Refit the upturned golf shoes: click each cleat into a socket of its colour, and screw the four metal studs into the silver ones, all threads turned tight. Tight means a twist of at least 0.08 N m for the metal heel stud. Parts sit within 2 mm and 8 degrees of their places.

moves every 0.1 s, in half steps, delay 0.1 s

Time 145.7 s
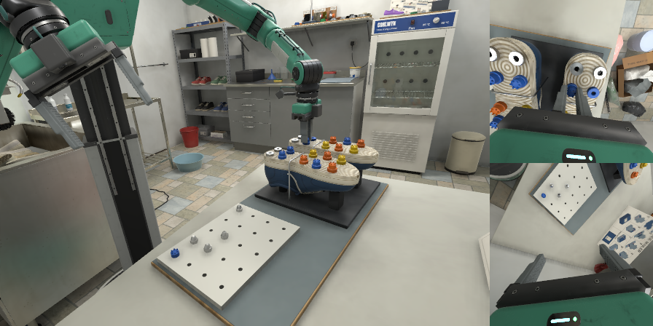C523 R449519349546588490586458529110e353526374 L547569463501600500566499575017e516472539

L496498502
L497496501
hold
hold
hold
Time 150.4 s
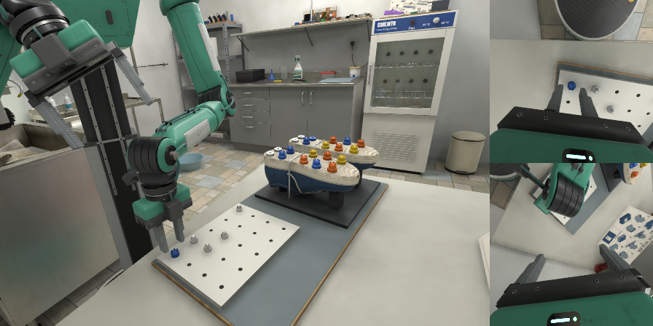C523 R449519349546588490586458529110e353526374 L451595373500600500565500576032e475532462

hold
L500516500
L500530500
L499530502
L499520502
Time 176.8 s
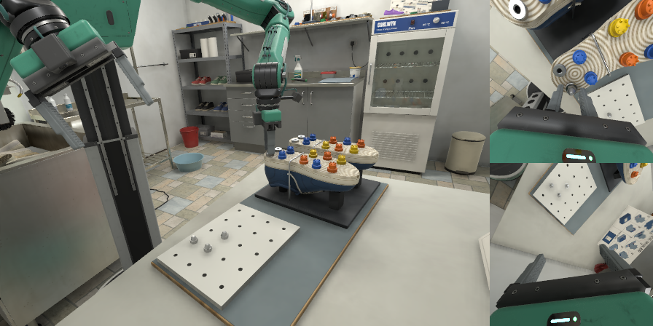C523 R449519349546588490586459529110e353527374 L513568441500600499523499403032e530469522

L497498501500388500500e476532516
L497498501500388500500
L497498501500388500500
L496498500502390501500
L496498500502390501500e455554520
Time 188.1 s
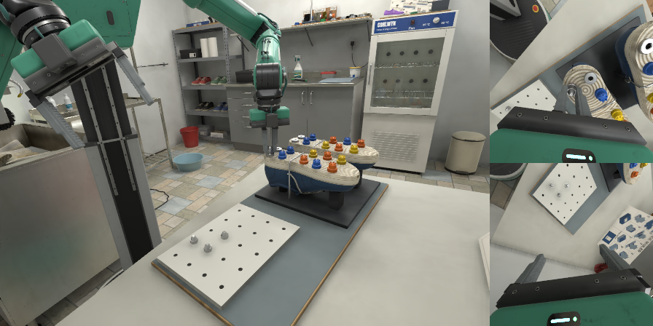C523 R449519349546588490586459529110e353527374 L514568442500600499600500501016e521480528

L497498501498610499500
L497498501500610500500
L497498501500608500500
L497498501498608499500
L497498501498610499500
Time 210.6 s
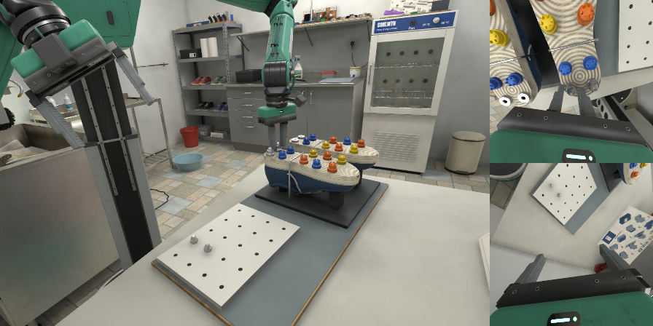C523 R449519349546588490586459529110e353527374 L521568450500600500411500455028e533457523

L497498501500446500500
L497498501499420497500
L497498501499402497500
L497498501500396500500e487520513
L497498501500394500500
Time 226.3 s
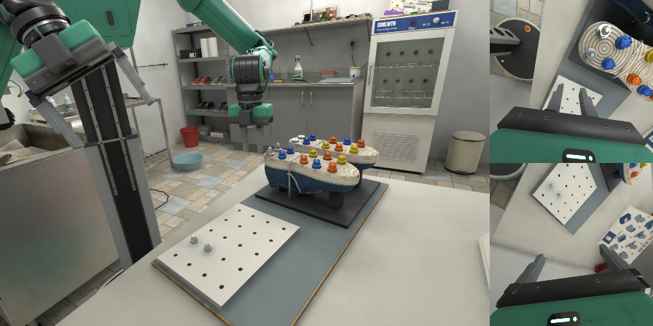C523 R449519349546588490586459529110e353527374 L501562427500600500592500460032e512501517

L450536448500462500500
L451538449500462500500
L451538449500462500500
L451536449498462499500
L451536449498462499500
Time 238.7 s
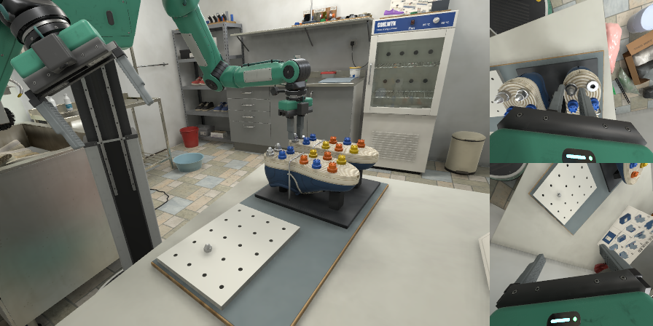C523 R449519349546588490586459529110e353527374 L539567471500600500580500561028e469517532

L497498501502394501500
L496498500502396501500
L497498501500394500500
L499498502500392500500
L497498501501394503500
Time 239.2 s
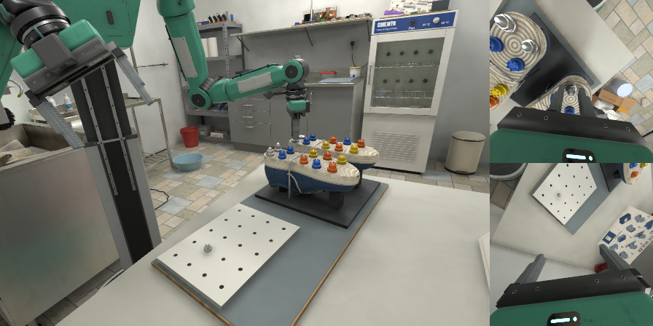C523 R449519349546588490586459529110e353527374 L539567472501600500493500600028e457530511

L498498499501396503500
L500498500500394500500
L497498501500404500500
L497498501502422501500
L497498501502448501500
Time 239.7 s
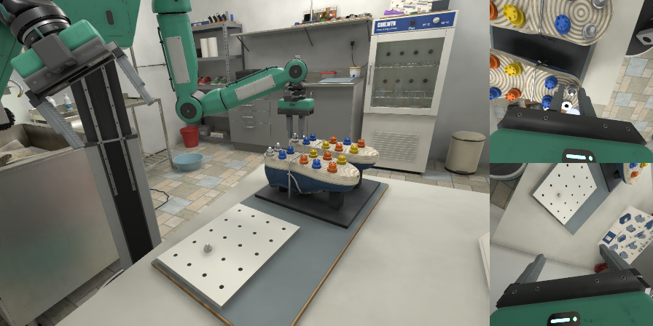C523 R449519349546588490586459529110e353527374 L539568472501600499414501550028e450537485

L497498501500476500500
L498498503
hold
hold
hold
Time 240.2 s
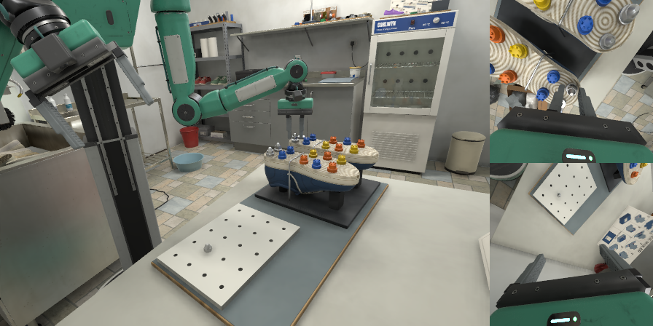C523 R449519349546588490586459529110e353527374 L538568472500600500404501528028e449537478

hold
hold
L497498501500500500472
hold
hold
hold
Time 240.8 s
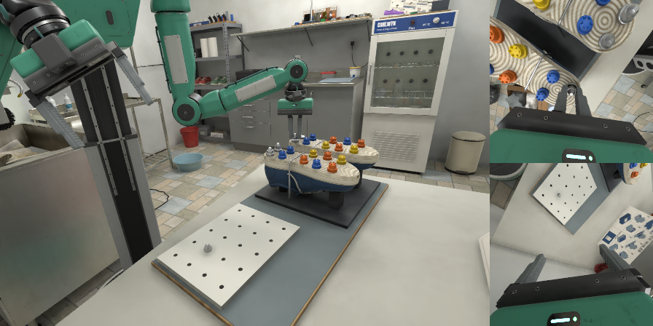C523 R449519349546588490586459529110e353527374 L538568472500600500404500529016e449537478

L500498500501514498500
L500498500501540498500
L500498500499566497500
L499498502499590497500
L499498502499604497500
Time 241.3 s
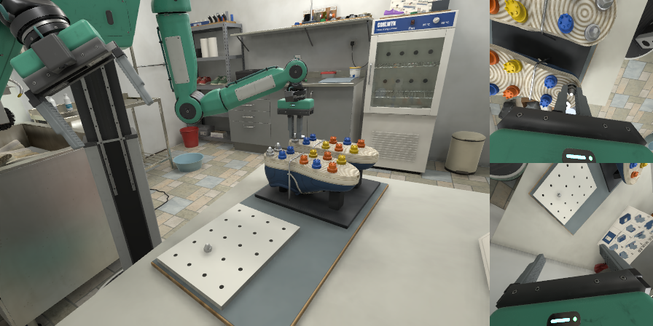C523 R449519349546588490586459529110e353527374 L538568472500600500420500560016e450537485

L499498502499608497500
L499498502499608497500e532470604
L499498502499608497500
L499498502499608497500
L499498502499608497500
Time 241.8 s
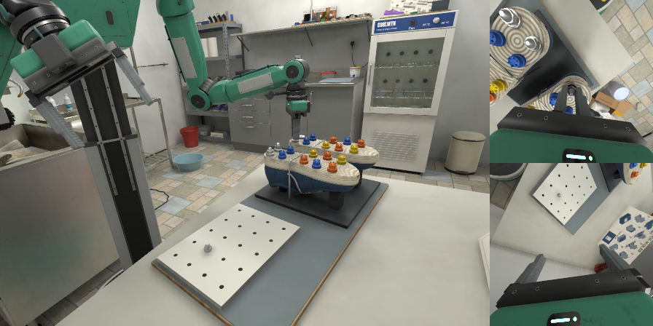C523 R449519349546588490586459529110e353527374 L539568472500600500506500600016e457530511

L499498502499606497500
L499498502499606497500
L499498502499608497500
L499498502499610497500
L499498502499606497500
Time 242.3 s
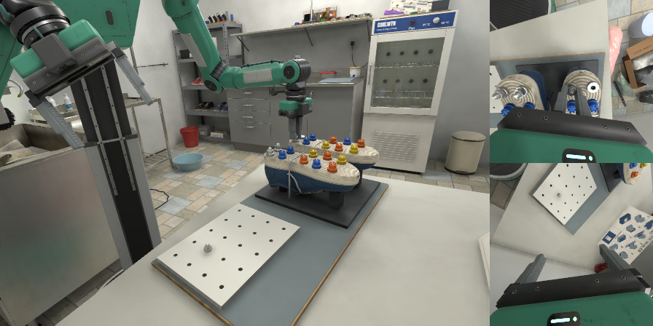C523 R449519349546588490586458529110e353527374 L539568471500600500582500558016e470516532

L499498502499608497500
L499498502499608497500
L501498503499608497500e557434533
L501498503499608497500
L501498503499606497500
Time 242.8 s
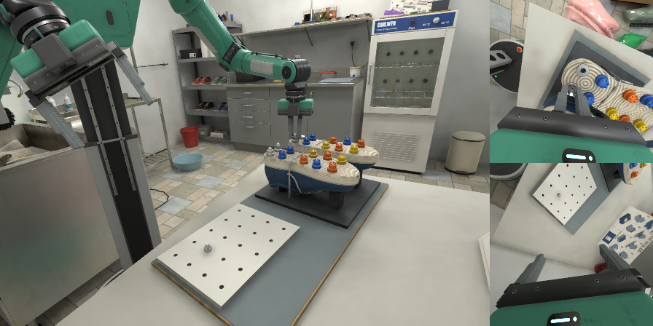C523 R449519349546588490586459529110e353527374 L539568471500600500589500454016e485499545

L501498503501608498500
L501498503501608498500
L501498503499608497500e555434503
L501498503499608497500
L501498503499608497500
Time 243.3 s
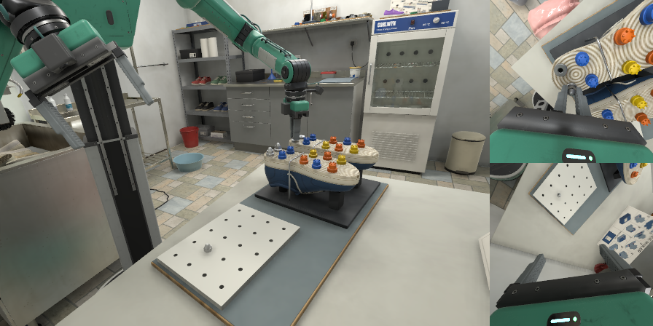C523 R449519349546588490586459529110e353527374 L538568471500600500520500402016e501480548

L501498503499608497500
L501498503499596497500
L501498503499580497500e537454485
L499498502500556500500
L500498500500526500500
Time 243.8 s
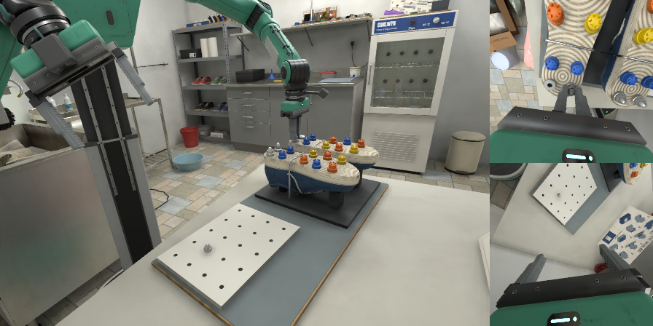C523 R449519349546588490586459529110e353527374 L538568470500600500436500423016e514464545

hold
hold
L499498502499500497512
hold
L499498502500500500500
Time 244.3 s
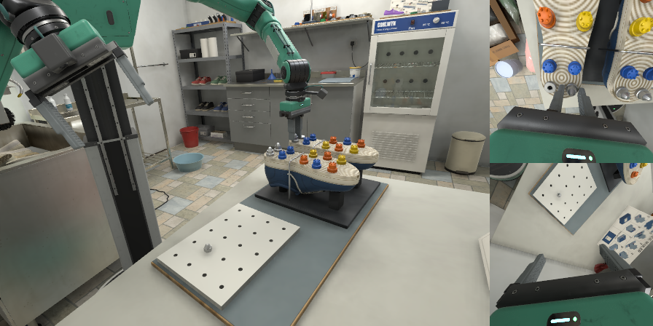C523 R449519349546588490586459529110e353527374 L539568471501600500427501431028e515462545

hold
L497496501500496500500
L496496500500474500500
L496498500500446500500e472538511
L497498501500420500500
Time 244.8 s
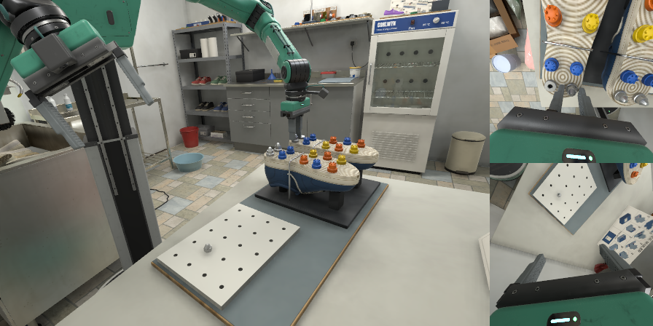C523 R449519349546588490586459529110e353527374 L539568470500600500437500422028e514463545

L497498501500404500500
L497498501500396500500
L497498501500396500500e445568506
L497498501500394500500
L497498501501394498500
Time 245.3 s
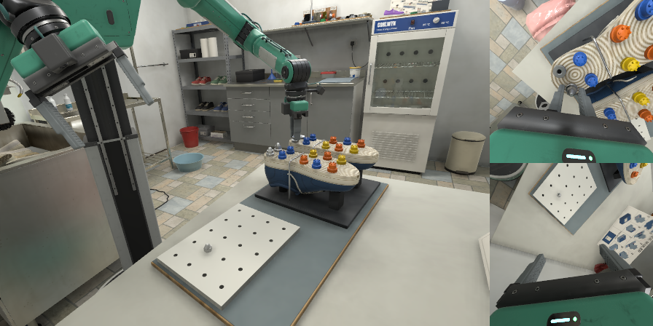C523 R449519349546588490586459529110e353526374 L539568471500600500523500403028e502479548

L497498501502394501500e446570488
L500498500500394500500
L500498500500394500500
L497498501502396501500e443568470
L497498501502394501500
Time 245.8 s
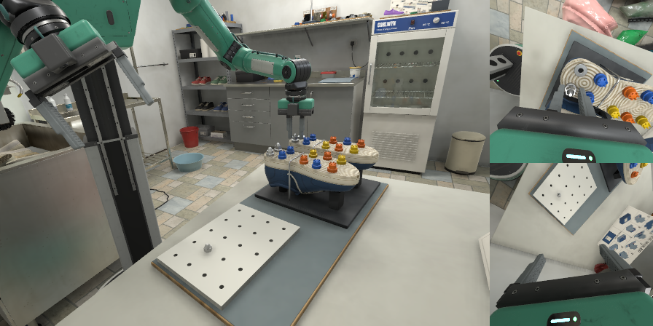C523 R449519349546588490586459529110e353527374 L539567471501600500590499457028e486497545

L497498501500392500500
L497498501500396500500e445566452
L497498501502394501500
L497498501502394501500
L499498502500394500500
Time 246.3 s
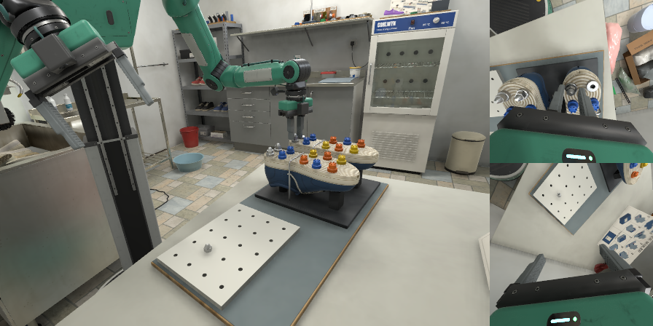C523 R449519349546588490586459529110e353527374 L539567471500600500580500560028e471515534

L497498501500394500500
L497498501502396501500e457552417
L498498499502396501500
L498500499500394500500
L497498501500394500500
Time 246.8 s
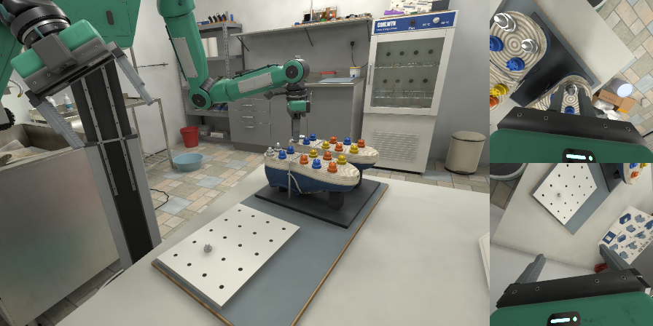C523 R449519349546588490586459529110e353527374 L539568472501600500493500600028e458529513

L496498502501394503500
L499498502501394503500
L500498500500398500500
L497498501500414500500
L497498501502432501500
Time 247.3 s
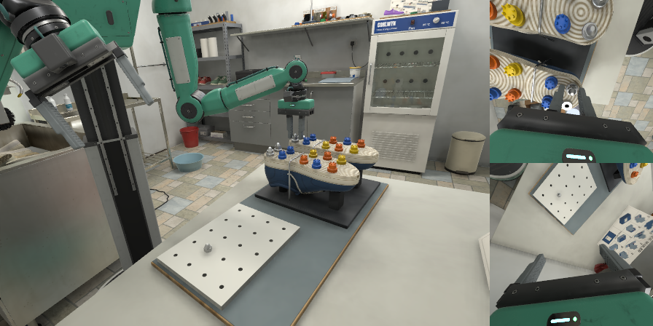C523 R449519349546588490586459529110e353527374 L539568472501600499414501550028e451536488

L497498501502462501500
hold
hold
hold
hold
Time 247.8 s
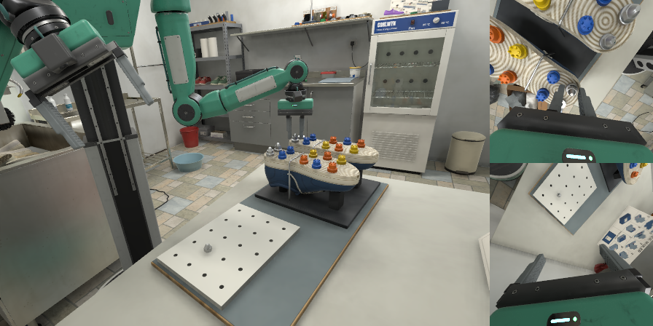C523 R449519349546588490586459529110e353527374 L538568472500600500404500529028e449537478

hold
hold
L497498501500500500472
hold
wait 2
L499498502499514497500
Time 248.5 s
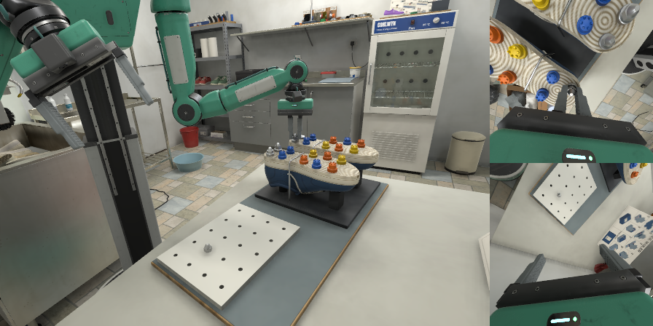C523 R449519349546588490586459529110e353527374 L538568472500600500404500529016e450537479

L499498502499540497500
L499498502499566497500
L499498502499590497500
L499498502499602497500e524480602
L499498502499606497500
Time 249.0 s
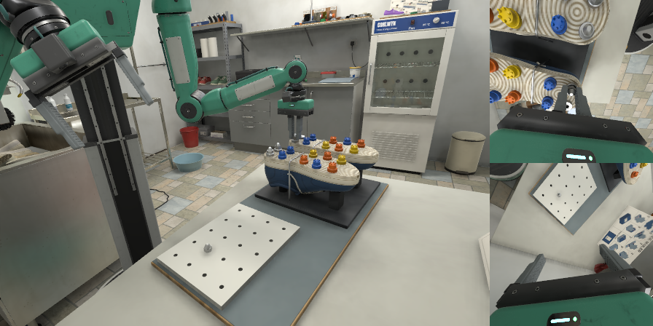C523 R449519349546588490586459529110e353527374 L538568472500600500427500568016e451536491

L499498502499608497500
L499498502499608497500
L499498502499606497500
L499498502499606497500
L499498502499608497500
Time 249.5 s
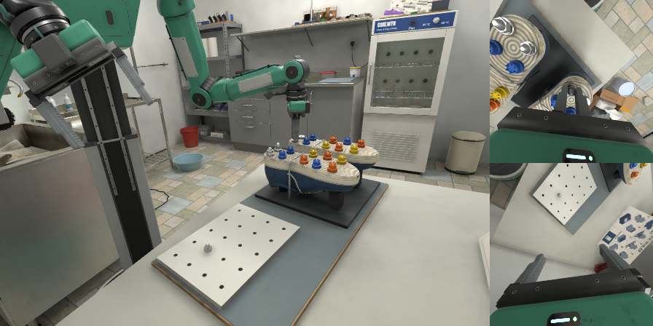C523 R449519349546588490586459529110e353527374 L539568472500600500516500599016e460527516

L499498502499608497500
L499498502499608497500
L499498502499606497500
L499498502499608497500
L499496502499606497500
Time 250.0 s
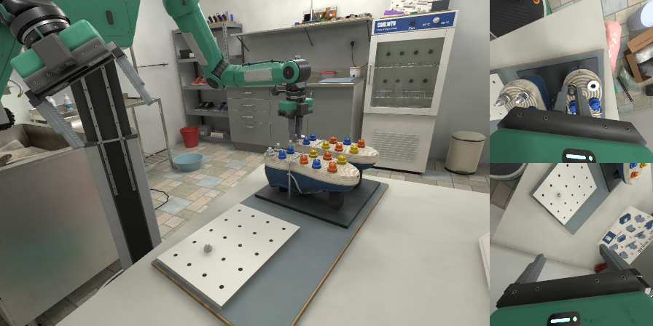C523 R449519349546588490586459529110e353527374 L539568471500600500592500540016e473512536

L501496503499606497500
L499498502499606497500e558434531
L501498503499608497500
L501498503501608498500
L501498503501608498500e560432513
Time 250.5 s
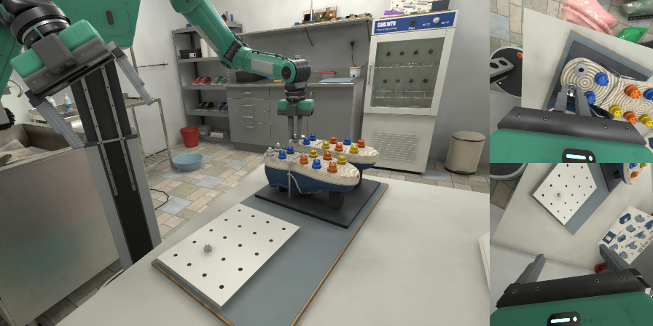C523 R449519349546588490586459529110e353527374 L539568471500600500584500446016e489494546

L501498503499606497500
L501496503499606497500
L501496503499608497500
L501496503501606498500
L501498503501606498500e552442485
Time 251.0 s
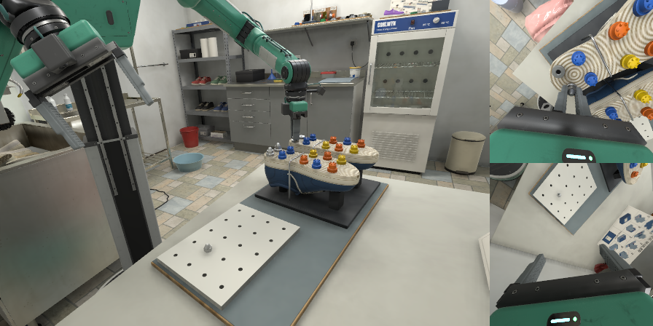C523 R449519349546588490586459529110e353527374 L539568471500600500500500400016e504476548

L501498503499598497500
L501498503499580497500
L501498503501554498500
L499496502500526500500
hold
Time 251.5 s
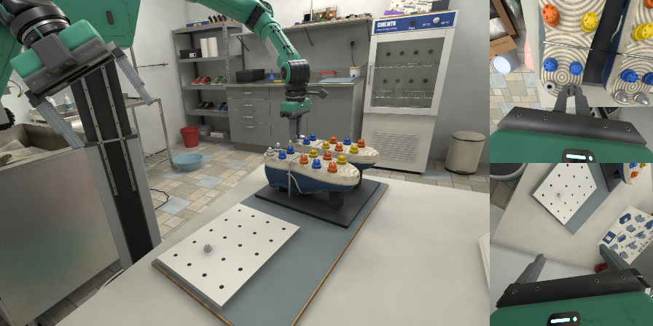C523 R449519349546588490586459529110e353527374 L538568470500600500432500427016e515463545

hold
L499496502501500498512
hold
hold
hold
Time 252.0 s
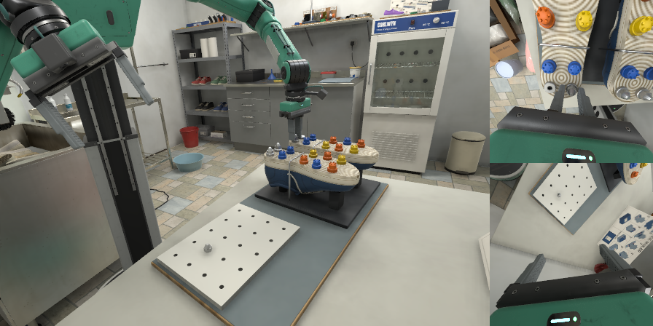C523 R449519349546588490586459529110e353527374 L539568470501600500427501432026e515462544

L497498501500494500500
L497498501500472500500
L497498501498446499500
L497498501498422499500
L497498501500404500500e454560514
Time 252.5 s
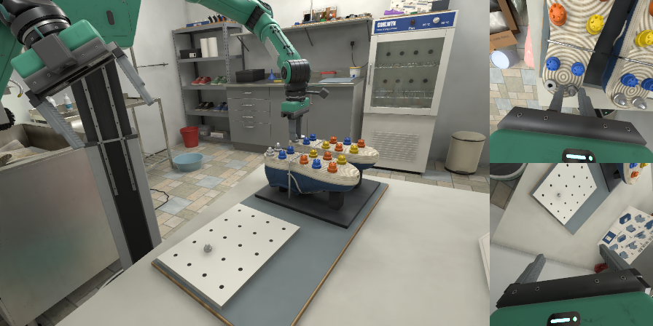C523 R450519349546588490586459529110e353527374 L539568470501600500437501422028e513465546

L499498502500396500500
L498498499500394500500
L497498501500394500500e446568500
L497498501500394500500
L497498501500394500500e444572489
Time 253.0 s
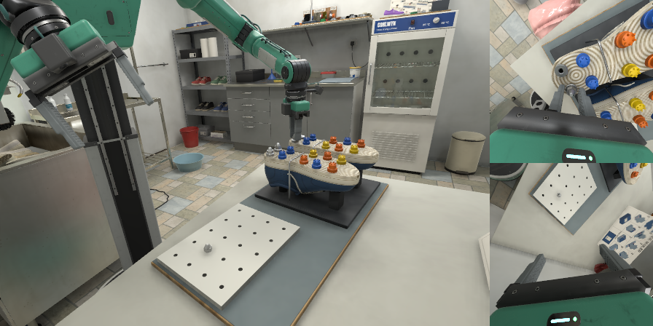C523 R449519349546588490586459529110e353527374 L539568471501600500533500406028e499482549

L498498499502394501500
L498498499502394501500
L499498502500394500500e442568472
L497498501500394500500
L497498501500394500500
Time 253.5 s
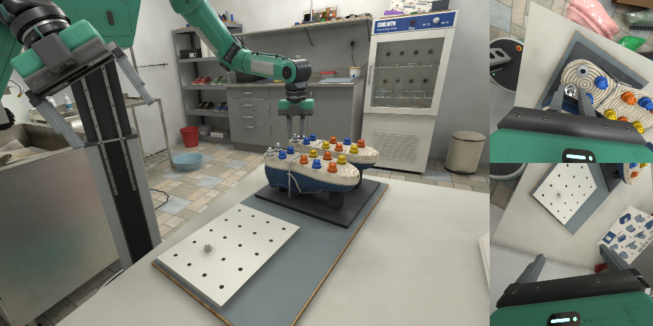C523 R450519349546588490586459529110e353527374 L539568471501600500597499476028e484500544

L497498501502394501500e444566449
L497498501502394501500
L498498499500394500500
L497498501500394500500
L497498501502394501500
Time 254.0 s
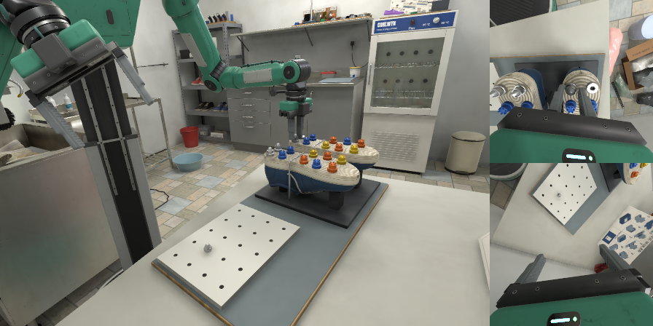C523 R449519349546588490586459529110e353526374 L539568471501600500573500568028e468517531

L497498501502394501500e456554419
L499498502500396500500
L497498501500396500500
L497498501502394501500
L497498501501394503500
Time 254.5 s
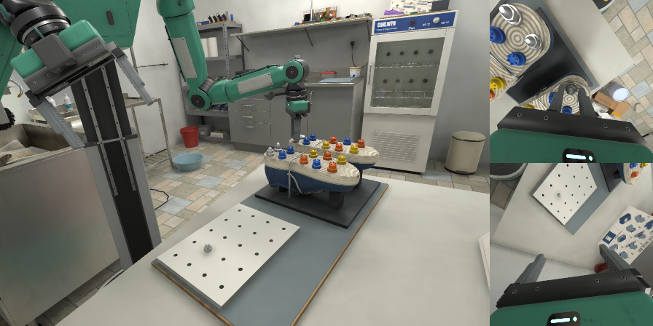C523 R449519349546588490586459529110e353527374 L539568472501600500483500599028e456531510

L499498502499394502500
L497498501500398500500
L497498501502412501500
L497498501502432501500
L499498502500462500500
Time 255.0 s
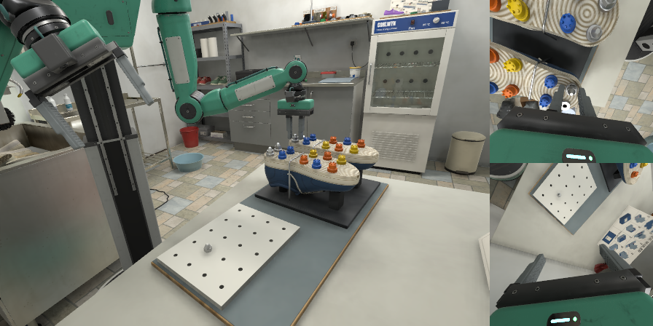C523 R449519349546588490586459529110e353527374 L539568472500600500410501544028e450537484

hold
L499498502
hold
hold
hold
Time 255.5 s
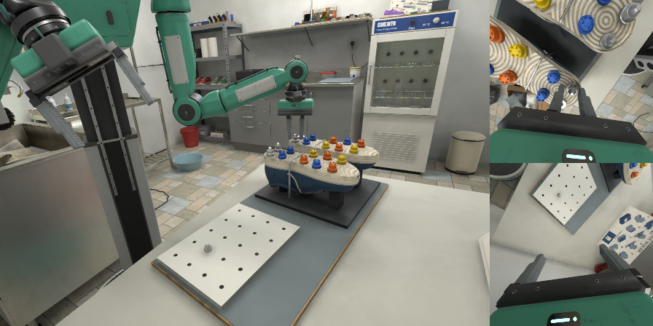C523 R449519349546588490586459529110e353527374 L539568472501600500404501529028e449537479

L497498501
hold
hold
L497498501500500500472
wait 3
L500498500501514498500
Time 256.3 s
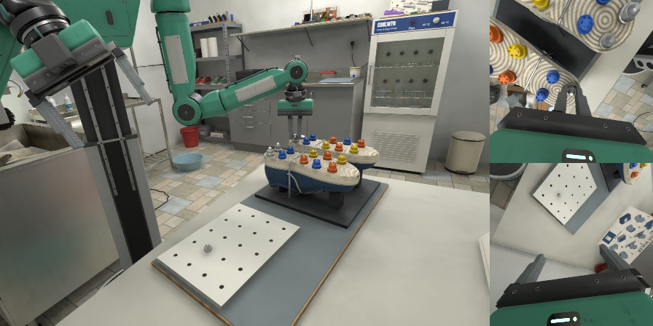C523 R449519349546588490586459529110e353527374 L538568472500600500404500529016e449537480

L500498500501540498500
L500498500499570497500
L500498500499596497500
L500498500499610497500
L500498500499614497500e531470610
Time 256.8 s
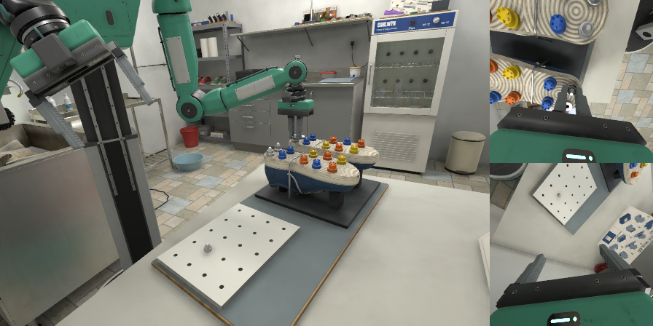C523 R449519349546588490586459529110e353527374 L539568472500600500421500561016e451536492

L500498500499612497500
L499498502499612497500
L499498502499612497500
L499496502499612497500
L499496502499612497500
